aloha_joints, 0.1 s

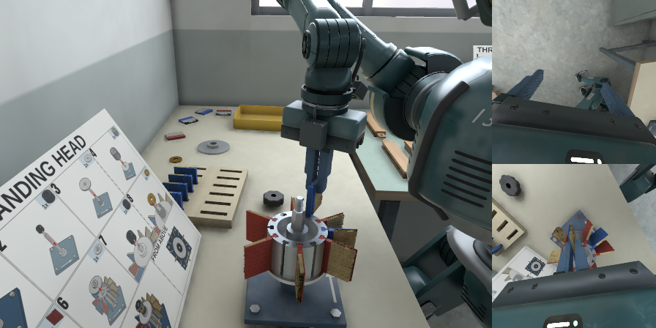R joints 131 21 -104 118 -54 76 37, 304 -32 174, 0 -1 -100, -77 64 0, 6. L joints 140 25 66 116 50 70 94, -4 561 175, -1 0 -100, 84 -54 -1, 110. Torso joints 281. Base. Camera 472 428 449, -11 -88 -45, -99 12 0
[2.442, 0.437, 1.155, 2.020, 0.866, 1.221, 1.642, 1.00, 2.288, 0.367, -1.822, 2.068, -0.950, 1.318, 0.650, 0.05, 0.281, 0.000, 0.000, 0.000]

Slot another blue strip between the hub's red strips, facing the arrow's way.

[2.442, 0.437, 1.155, 2.020, 0.866, 1.221, 1.643, 1.00, 2.268, 0.360, -1.842, 2.086, -0.982, 1.289, 0.666, 0.00, 0.281, 0.000, 0.000, 0.000]
